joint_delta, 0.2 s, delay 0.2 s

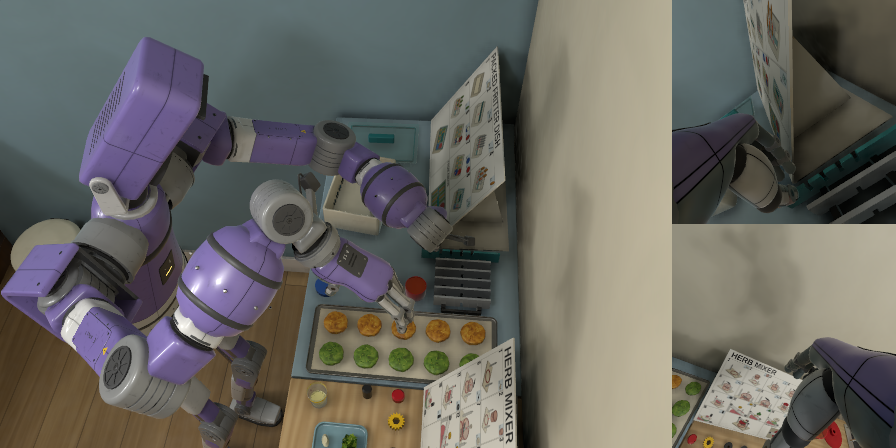R joints 133 28 -74 83 -100 100 -127, 520 -86 509, 0 0 -100, 100 0 0, 96, tips 15 -12 123, 21 106 124, 4 106 125, -13 107 122. L joints 75 36 -65 72 38 -114 130, 519 335 74, 0 0 -100, 24 -97 0, 13, tips 15 -33 125, 24 -61 126, 7 -61 125, -10 -40 66. Torso joints 503. Base. Camera 717 -549 1395, -27 53 -81, 93 35 -8

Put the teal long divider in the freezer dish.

R500499500499500500500500 L479483494461483542497499t500500500i500500499m500500500r500500500 B500500500
